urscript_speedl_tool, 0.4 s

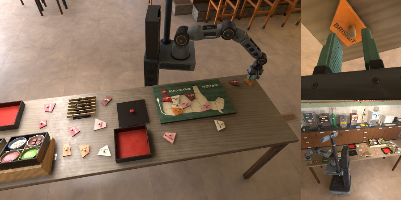R 802 1109 1149, 0 100 0, -100 0 6, 32. Base. Camera 1148, 0 77 64, 100 0 0

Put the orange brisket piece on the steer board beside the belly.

speedl(in_tool([0.010, 0.003, 0.057, 0.00, 0.00, 0.00]), a=5)
rq_move(197)
set_base([0.000, 0.000, 0.000])
